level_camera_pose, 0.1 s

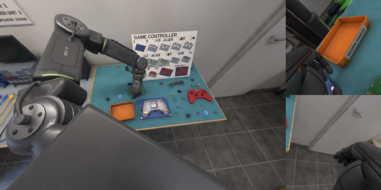R 542 279 -27, 0 100 0, 48 0 88, 81, tips 13 -10 103, 18 89 104, 3 89 105, -11 90 102, -24 88 86. L -49 524 319, 1 100 -1, 21 0 98, 15, tips 14 -20 90, 14 -59 91, 5 -37 62, -8 -34 55, -18 -33 50. Base. Head 29 59. Camera 569, 0 85 52, 100 0 0
R636570243500600500548500588081t500500500i500500500m500500500r500500500l500500500 L488631330501600499521500598015t500500500i500500500m500500500r500500500l500500500 B500500500 E500500

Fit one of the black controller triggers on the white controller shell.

L482631344500600500490500599015t499500501
